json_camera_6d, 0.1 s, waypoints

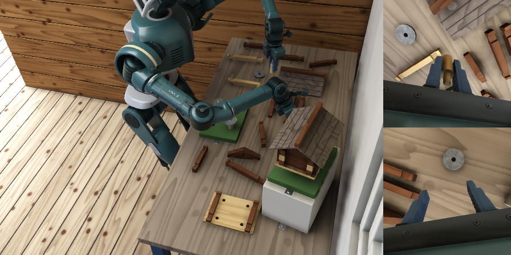R 413 -29 1765, 49 58 66, 21 65 -73, 68. L 357 -267 1949, 8 70 71, 39 64 -67, 19. Base. Camera 1359, -8 -70 -71
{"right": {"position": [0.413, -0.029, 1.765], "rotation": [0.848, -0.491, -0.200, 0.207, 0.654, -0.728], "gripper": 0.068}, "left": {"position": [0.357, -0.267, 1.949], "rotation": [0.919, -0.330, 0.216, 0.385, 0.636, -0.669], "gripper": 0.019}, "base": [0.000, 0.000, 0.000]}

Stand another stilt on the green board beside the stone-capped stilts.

{"right": {"position": [0.463, -0.018, 1.762], "rotation": [0.837, -0.485, -0.255, 0.163, 0.665, -0.729], "gripper": 0.068}, "left": {"position": [0.297, -0.227, 1.918], "rotation": [0.913, -0.336, 0.233, 0.402, 0.634, -0.661], "gripper": 0.000}, "base": [0.000, 0.000, 0.000]}
